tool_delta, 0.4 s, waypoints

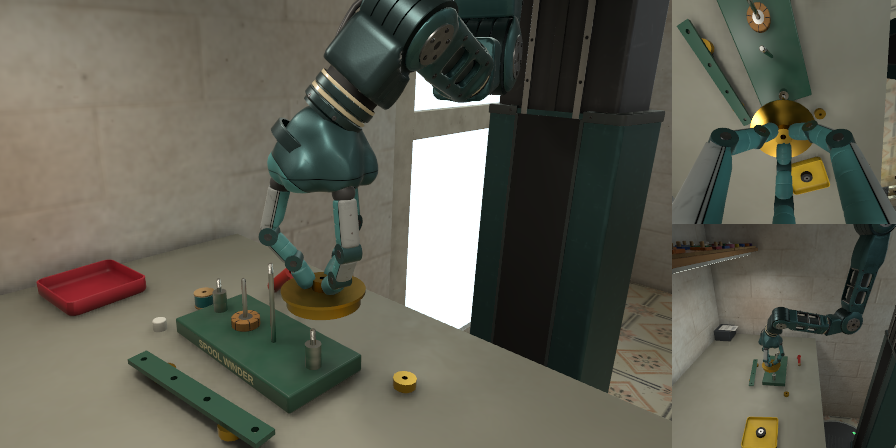R -11 198 449, 0 100 1, 100 0 -5, 14, tips 0 -17 151, 13 8 150, -12 7 150. Base. Camera 340, 0 31 95, 100 0 0

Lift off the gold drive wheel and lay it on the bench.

R463534570501499483496t500523486i473483480m527484480
